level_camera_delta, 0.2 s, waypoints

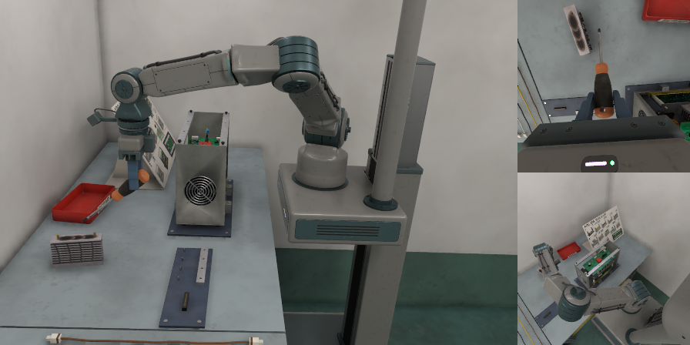R -262 446 1006, -1 100 0, -4 0 100, 33. Base. Camera 639, 2 38 93, 100 -6 0

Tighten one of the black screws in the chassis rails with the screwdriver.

R500500500500500494499 B500500500
